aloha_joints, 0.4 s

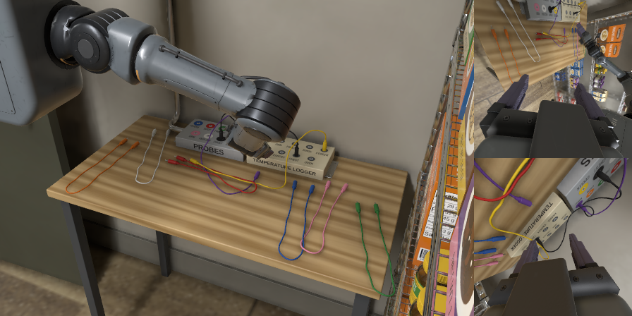R joints -2 78 -46 112 13 -27 -68, 472 -414 125, 80 3 -59, 34 80 50, 64. L joints 37 64 -24 136 -74 18 138, 350 145 372, 3 -73 -68, -32 -65 69, 94. Torso joints 567. Base. Camera -647 -811 844, 77 33 -54, 39 -92 0
[0.652, 1.111, -0.411, 2.366, -1.285, 0.312, 2.403, 1.00, -0.028, 1.355, -0.803, 1.950, 0.224, -0.463, -1.186, 0.68, 0.567, 0.000, 0.000, 0.000]

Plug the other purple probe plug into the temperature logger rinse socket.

[0.652, 1.111, -0.411, 2.366, -1.284, 0.312, 2.402, 1.00, -0.007, 1.172, -0.935, 1.762, 0.451, -0.344, -1.945, 0.68, 0.567, 0.000, 0.000, 0.000]
